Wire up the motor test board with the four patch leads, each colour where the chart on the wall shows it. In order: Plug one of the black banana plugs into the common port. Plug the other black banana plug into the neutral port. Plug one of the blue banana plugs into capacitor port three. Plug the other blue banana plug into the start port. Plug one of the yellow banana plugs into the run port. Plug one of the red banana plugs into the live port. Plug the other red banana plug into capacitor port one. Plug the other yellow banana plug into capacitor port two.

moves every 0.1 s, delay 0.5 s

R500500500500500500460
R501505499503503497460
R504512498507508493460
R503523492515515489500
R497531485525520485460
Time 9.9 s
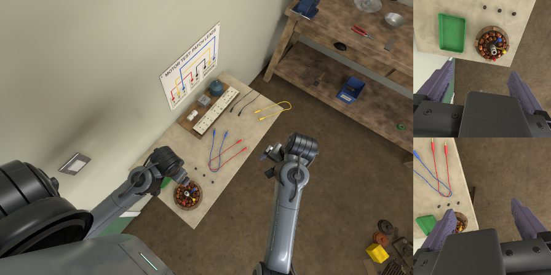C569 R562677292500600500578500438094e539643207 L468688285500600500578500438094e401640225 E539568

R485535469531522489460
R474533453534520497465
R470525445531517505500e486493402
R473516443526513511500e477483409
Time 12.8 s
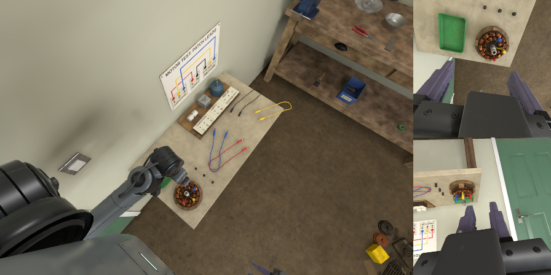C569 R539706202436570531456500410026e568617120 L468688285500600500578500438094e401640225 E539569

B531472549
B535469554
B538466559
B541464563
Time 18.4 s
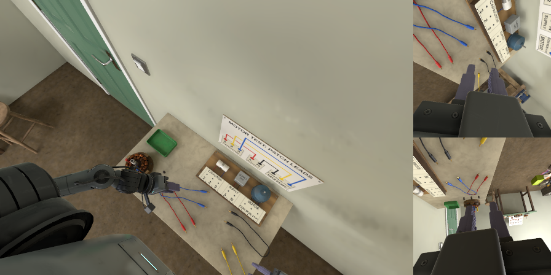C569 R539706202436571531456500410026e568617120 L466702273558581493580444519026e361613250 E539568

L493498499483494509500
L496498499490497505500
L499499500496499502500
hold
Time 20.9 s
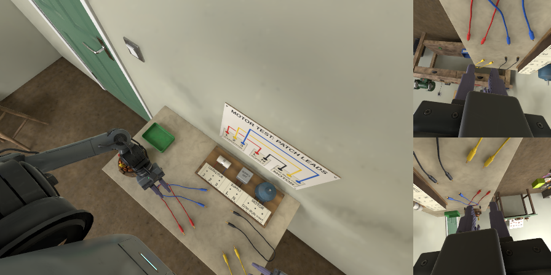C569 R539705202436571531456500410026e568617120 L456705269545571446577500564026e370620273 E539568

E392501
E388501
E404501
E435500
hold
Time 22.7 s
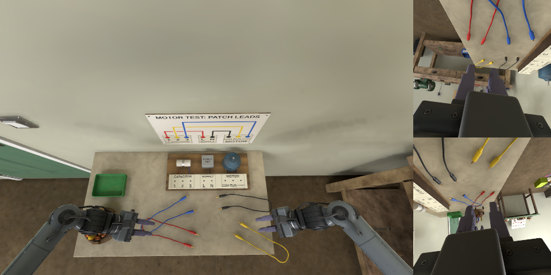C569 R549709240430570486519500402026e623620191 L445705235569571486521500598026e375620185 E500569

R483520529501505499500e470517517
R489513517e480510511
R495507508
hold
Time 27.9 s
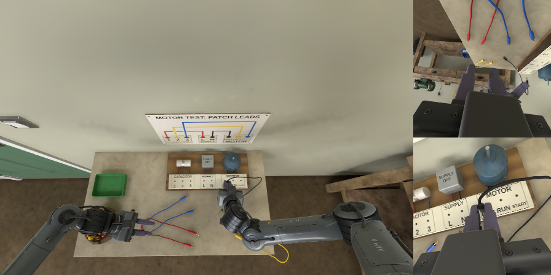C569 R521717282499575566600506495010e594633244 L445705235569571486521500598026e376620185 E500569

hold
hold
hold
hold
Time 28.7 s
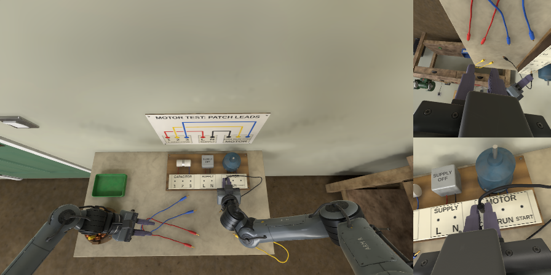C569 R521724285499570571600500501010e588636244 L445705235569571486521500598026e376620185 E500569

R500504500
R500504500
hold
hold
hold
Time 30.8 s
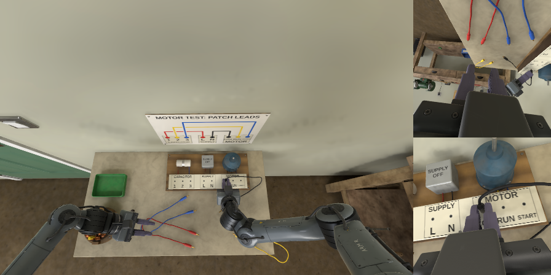C569 R521729285499570572600500501010e586638242 L445705235569571486521500598026e375620185 E500569

R499501498
hold
R499500499
hold
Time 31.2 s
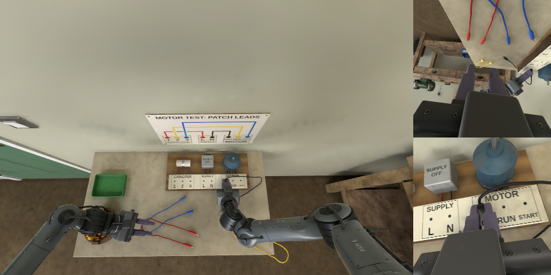C569 R521730285499569572600500501010e585638242 L445705235569571486521500598026e375620185 E500569

hold
hold
R500500499
R500497496
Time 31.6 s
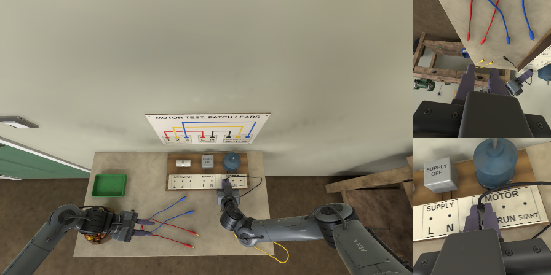C569 R521730285499570571600500501016e586638242 L445705235569571486521500598026e375620185 E500569

R500493493
R501486487499501501500
R501480481496503502506
R502480479491506505500e519492499
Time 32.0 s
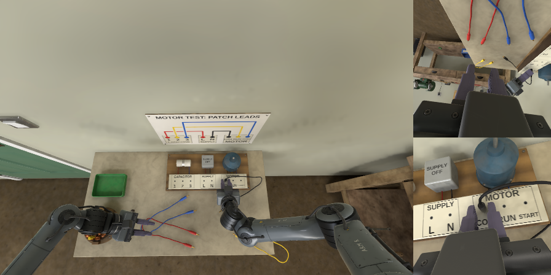C569 R520730285499571571600500501020e586638242 L445705235569571486521500598026e375620185 E500569

R503484480486508508500e529490491
R504491485483510510500
R504498488482510511500
R505501490482510510500
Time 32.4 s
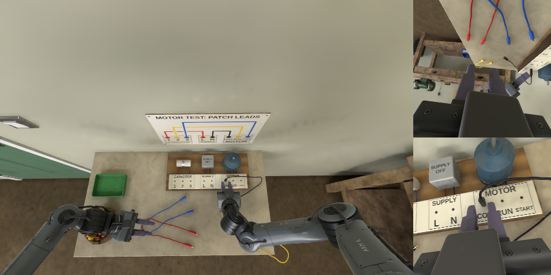C569 R521725280499572570600501500020e588637242 L445705235569571486521500598026e375620185 E500569

R506502491483510510500
R506503491483509510500
R506504491483509510500e495509461
R506504491482510511500e487511470
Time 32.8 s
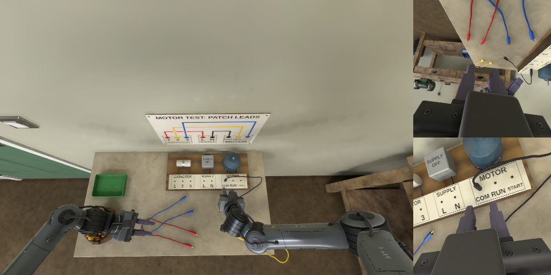C569 R522720272497585552598513485026e599634237 L445705235569571486521500598026e376620185 E500569

R506504491480511511500e480513478
R506506490478512512500e477514490
R506509491476513514500e478512504
R506511493474514515500
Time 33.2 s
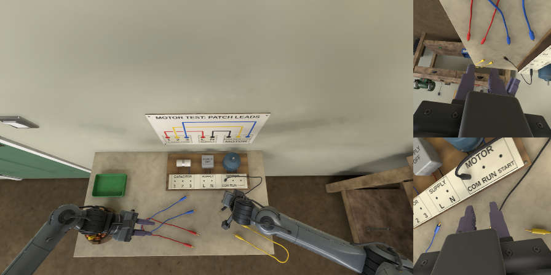C569 R524721268489595530592521467026e606635217 L445705235569571485521500598026e375620185 E500569

R506511496473515516500 L500500500
R504511497473515516500e493499534
R504510497474514515500e501493542
R506508499478511512500e502492538
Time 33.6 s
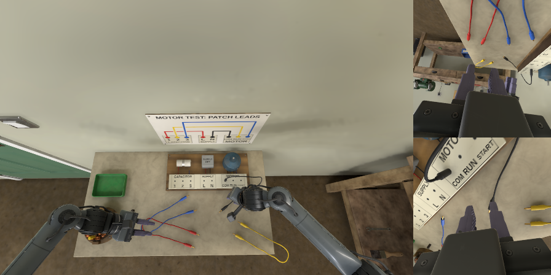C569 R527723264474597503580523444026e599640208 L445705235569571486521500598026e376620185 E500569

R505506500485508508500e499495528
R502503500491505505500
hold
hold
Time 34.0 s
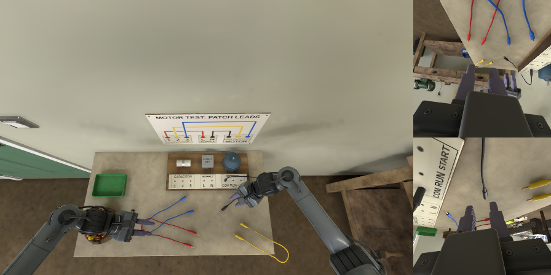C569 R529728262449582474559512420026e593643217 L444705235569571485521500598026e376620185 E500569

hold
hold
hold
R501501501
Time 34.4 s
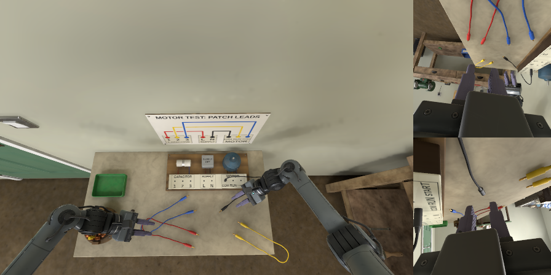C569 R531730261437570465549500413026e593640229 L445705235569571486521500598026e375620185 E500569

hold
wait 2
R497503498500499500500
R492507495500498500500
R485511491500496499500
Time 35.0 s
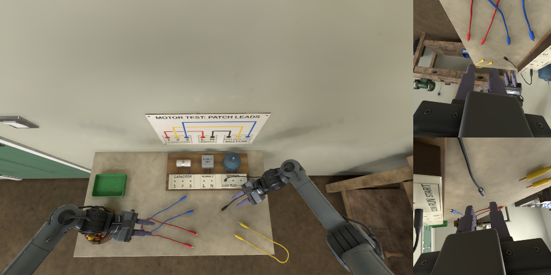C569 R531730261437570465549501413026e593640229 L445705235569571486521500598026e375620185 E500569

R480515489500494499500
R479518489500494499500
R482517490500495499500
R488515493501497499500
R494513496
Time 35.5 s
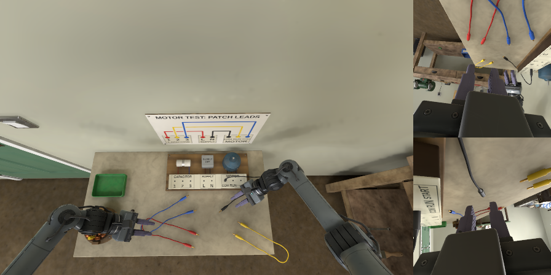C569 R530731261438570464551501414026e591641230 L445705235569571486521500598026e375620185 E500569

R498509498500499500500
R499505500
R500503500
R500501499
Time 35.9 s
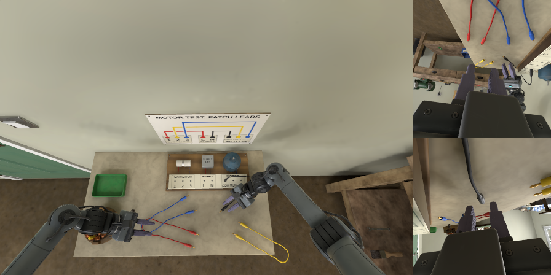C569 R521739256442570459558500418026e583642234 L444705235569571486521500598026e375620185 E500569

R500501499500500500474
hold
hold
hold
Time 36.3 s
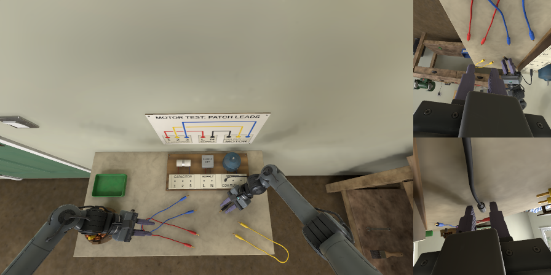C569 R519743255443571458559500420026e579643236 L445705235569571486521500598026e375620185 E500569

hold
hold
hold
hold
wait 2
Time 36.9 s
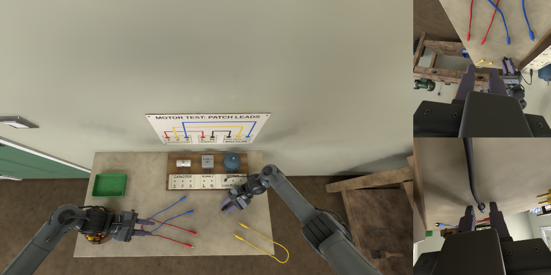C569 R519743255443571458559500420020e578643236 L445705235569571486521500598026e375620185 E500569

R499494500502500499500
R499486500504499498500
R500476501508496496500
R499470505514493493500
R495473510520489490500
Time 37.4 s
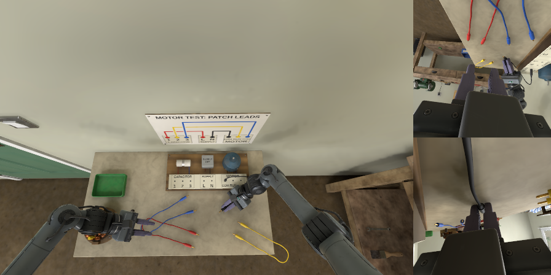C569 R519743255443571458560500420010e579643236 L445705235569571486521500598026e375620185 E500569

R490478514525487488500
R487480517528486486500
R486482518529485485500
R486482520530485485500e507495504
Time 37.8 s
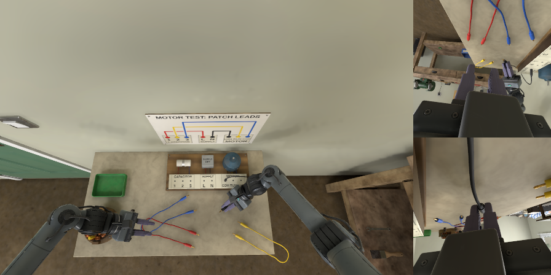C569 R519737255447576462562504421010e585643229 L445705235569571485521500598026e375620185 E500569

R486481521530485486500e511491515
R488483517526487488500e511488526
R490485514522489489500e507486534
R490487514521490490500e500483543
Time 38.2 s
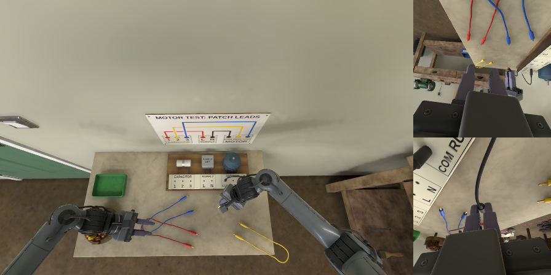C569 R515726261468594485577517439010e592642223 L445705235569571485521500598026e375620185 E500569

R491491514520490491500e489481552
R493494515519490491500e477478558
R495499517519491491500e465479555
R497511520518491490500e455484544
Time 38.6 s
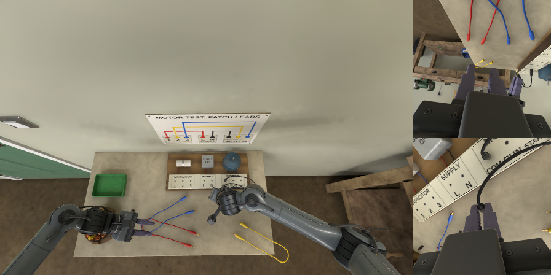C569 R509718269488597522592519466010e595639229 L445705235569571486521500598026e376620185 E500569

R499521520517492491500e453490530
R499521517512494494500
R500519509506497497500
R501514502502499499500
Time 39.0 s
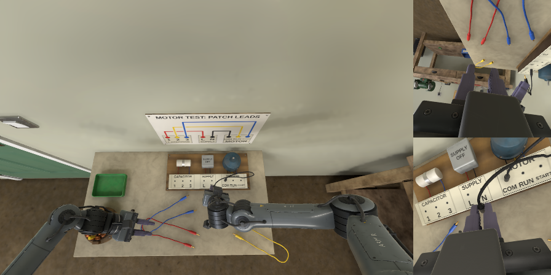C569 R505714275496587550598512486010e591631251 L445705235569571486521500598026e375620185 E500569

R500508499
hold
hold
hold
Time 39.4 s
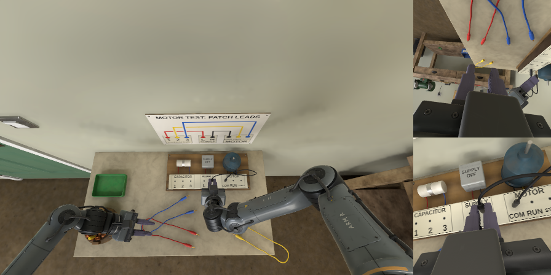C569 R504720284499572569600502500010e572626265 L444705235569571486521500598026e375620185 E500569

hold
hold
hold
hold
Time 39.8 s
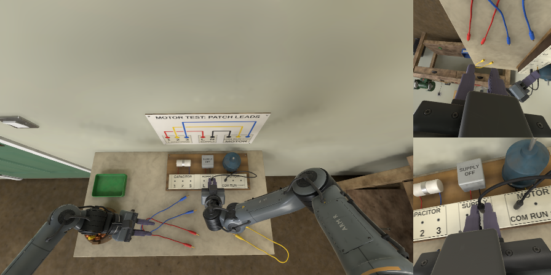C569 R504724285499571571600501501010e570628263 L445705235569571486521500598026e375620185 E500569

hold
hold
hold
hold
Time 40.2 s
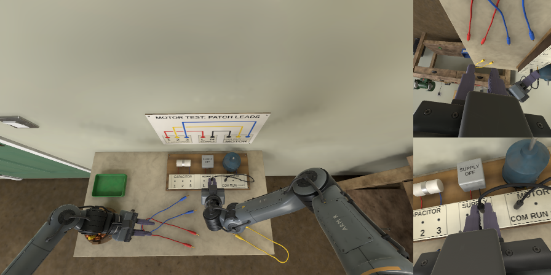C569 R504724285499571571600501501010e570628263 L445705235569571486521500598026e375620185 E500569

R501502500
R501503501
R501504500
R500504500
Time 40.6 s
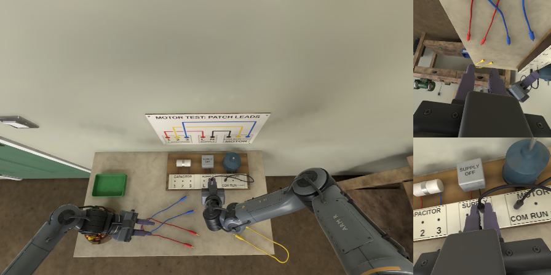C569 R504724285499571571600501501010e570628263 L445705235569571486521500598026e375620185 E500569

R499504500
R499504500
hold
hold
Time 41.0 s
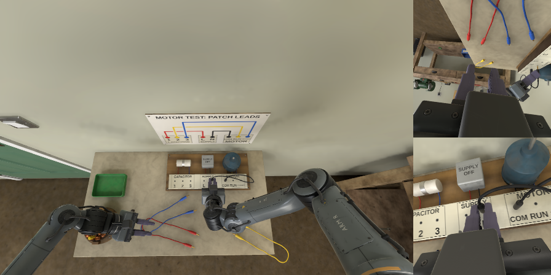C569 R505725285499571571600501501010e570628263 L445705235569571486521500598026e375620185 E500569

hold
hold
hold
R500503499
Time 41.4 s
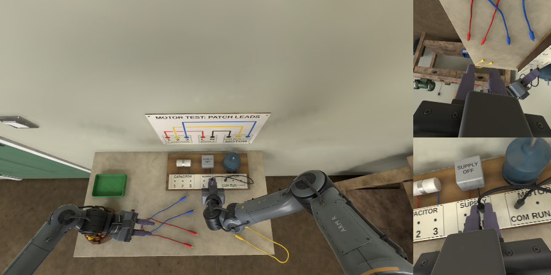C569 R505727285499571571600501501010e569629262 L445705235569571486521500598026e375620185 E500569

R500506499
R500508499
R500508499
R500508499
R500509499499499500500
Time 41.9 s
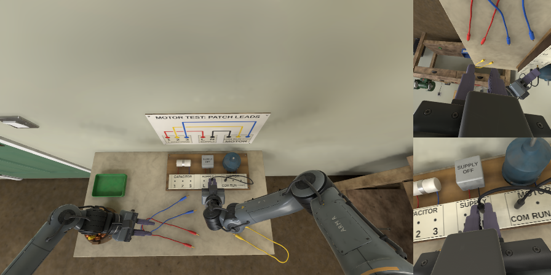C569 R505727285499571571600501501010e569629262 L445705235569571486521500598026e375620185 E500569

hold
hold
R500503499499500500510
R500501499
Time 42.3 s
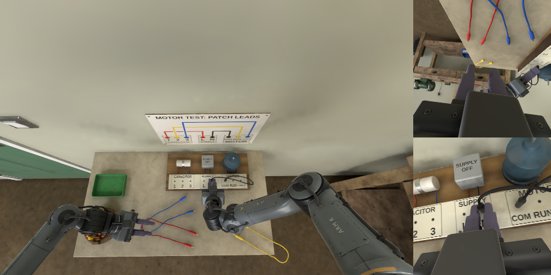C569 R504729285499570571600501501010e568630261 L445705235569571486521500598026e375620185 E500569

hold
hold
hold
R500499500499500500500
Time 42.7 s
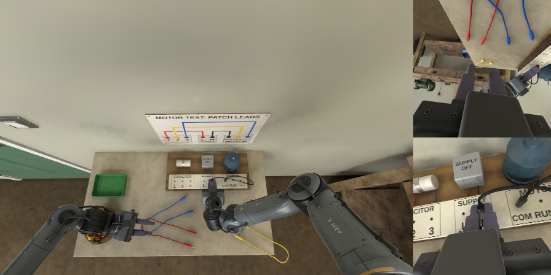C569 R504730285499570572600501501010e567630261 L445705235569571486521500598026e375620185 E500569

hold
hold
R501497497
R501492492
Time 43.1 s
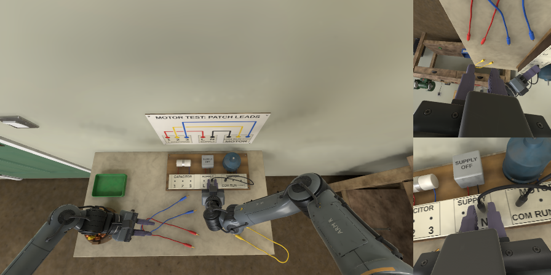C569 R504730284499570571600501501020e568630261 L445705235569571486521500598026e375620185 E500569

R501485486498501501500
R502479480496504503506
R508477476491508508500
R514480474485511512500
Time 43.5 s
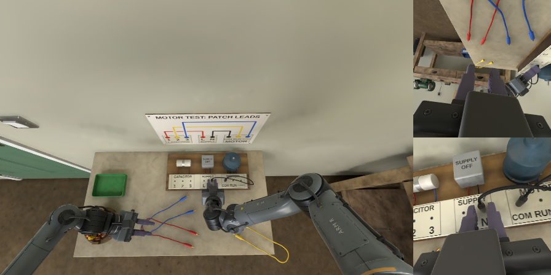C569 R504730284499571571600501501020e568630261 L445705235569571486521500598026e375620185 E500569

R521487477482514513500e561503468
R524493479482515514500e563504453
R524495481482514515500e560504441
R525496482483514515500
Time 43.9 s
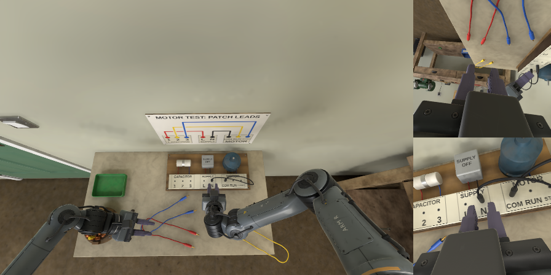C569 R505722277498574567600505497020e571628263 L444705235569571486521500598026e375620185 E500569

R525496483484514514500
R527495481482514515500 L502505505500497500500
R530494479479516517500e530483467 L506511511500492500500
R533493477477518518500e530475481 L514521522500485500500
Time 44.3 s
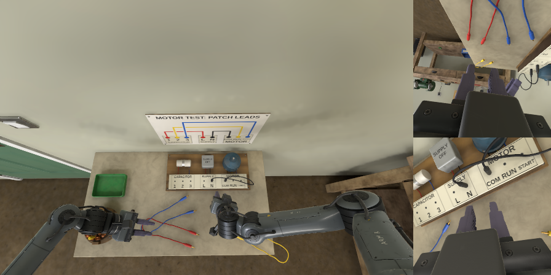C569 R514717267493589545594521472026e596629250 L444705235569571486521500598026e376620185 E500569

R532491476476518518500 L519532533500477500500
R532491475475518519500 L522538539500473500500e543530489
R532491476475518519500 L522539541500471500500e560535485
R528491480479516517500 L517531532500476501500e556528487
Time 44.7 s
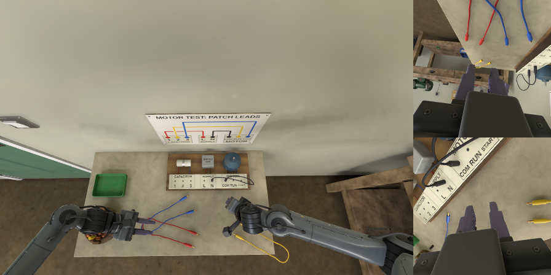C569 R526714258479595523578530446026e615628224 L445707237570571488517500599026e376621185 E500569

R520492486484513513500e510487481 L510519517500486501500e533514493
R514494489486511511500e500502470 L503511511501492501500
R514496488487510510500e496507468 L501508508501494501500
R515496490490508509500e495506474 L503504504
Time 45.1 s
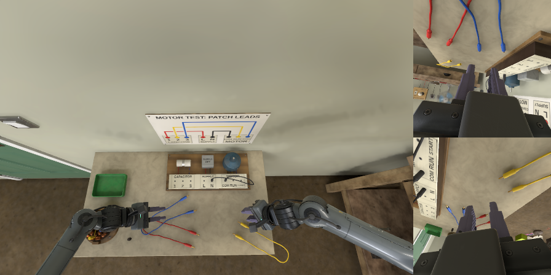C569 R541711247455589497551522417026e628615217 L454721252570570513482501598026e389631182 E500569

R511496494492506507500e496505482 L502501501500499500500
R505498498e497504492
hold
hold
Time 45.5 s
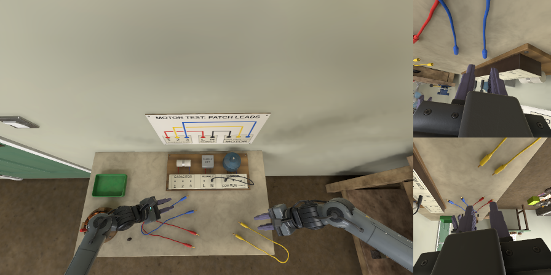C569 R550707240437576486530507405026e633608207 L458729260565571527462500592026e406640179 E500569

L503503502
L508507504
L515511507
L520515509
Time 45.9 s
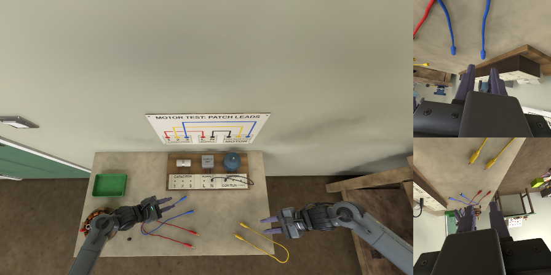C569 R554706237430570484522500403026e632610199 L458730260565571528460500592026e407640179 E500569

L521517509500501500500
R500500500 L518517508
L511515505
L506512503
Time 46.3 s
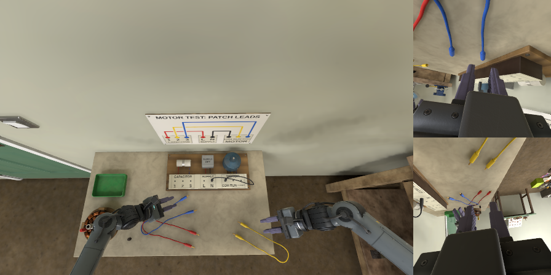C569 R554706238430570484522500403026e632610199 L461732262565571528460500592026e408641180 E500569

L502509501
L501506501
hold
hold
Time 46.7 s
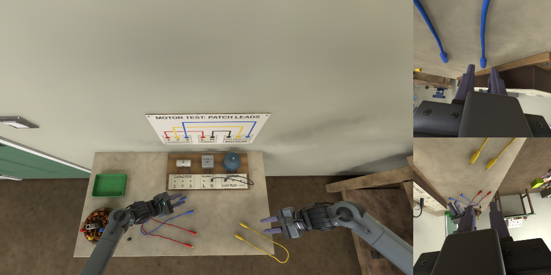C569 R554706238430570484522500403026e632610199 L469740266565570528461500592026e414645187 E500569

L501501500500500500475
hold
hold
hold
